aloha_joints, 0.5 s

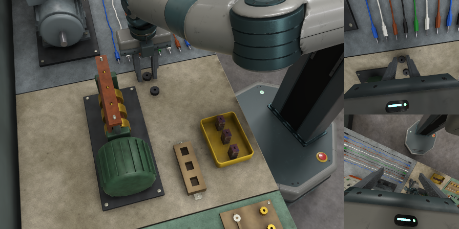R joints 125 64 -80 138 -48 104 -99, 323 -301 399, 0 0 -100, 0 100 0, 128. L joints 89 -9 -114 78 -86 66 -20, 545 -165 13, 0 1 -100, -96 28 0, 32. Torso joints 732. Camera 809 380 763, -29 -45 -85, -85 52 2
[1.556, -0.160, -1.995, 1.357, -1.496, 1.159, -0.346, 0.25, 2.183, 1.122, -1.403, 2.414, -0.838, 1.817, -1.730, 1.00, 0.732]

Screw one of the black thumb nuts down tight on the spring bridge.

[1.586, -0.145, -1.976, 1.383, -1.475, 1.171, -0.241, 0.00, 2.184, 1.122, -1.403, 2.414, -0.838, 1.816, -1.729, 1.00, 0.732]
